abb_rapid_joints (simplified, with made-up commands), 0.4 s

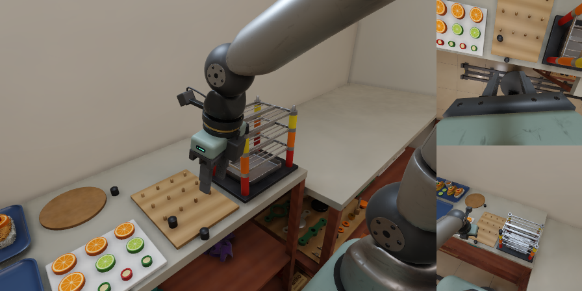R joints 15 -15 36 136 11 45 -1, 337 138 169, 21 5 -98, 27 -96 1, 44. Torso joints 485. Base. Camera 0 391 471, 69 -55 -47, -65 -76 -5
MoveAbsJ [15.1,-15.2,36.0,135.5,10.5,44.7,-1.5], v10, fine, tool0;
g_MoveTo 43.9;
Set_torso [485.3];
Set_base [0.0,0.0,0.0];

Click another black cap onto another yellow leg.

MoveAbsJ [25.9,-15.8,55.8,145.9,5.7,21.6,22.7], v200, fine, tool0;
Set_base [0.0,-0.1,0.0];
